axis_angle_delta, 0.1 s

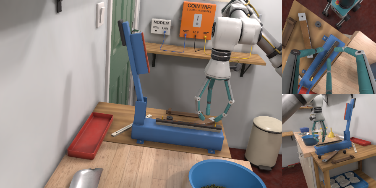R 438 141 103, 0 -1 -100, -22 98 -1, 38, tips 0 -26 199, 22 13 199, -22 12 199. Camera 438 1080 545, 23 -89 -39, -96 -28 8

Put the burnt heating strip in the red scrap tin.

position: -0.5 1.4 -2.2; rotation: 0.18 0.00 -0.98 3.2; gripper: 4.1; thumb: 0.0 -0.1 0.1; index: 0.2 0.1 0.1; middle: -0.2 0.1 0.1
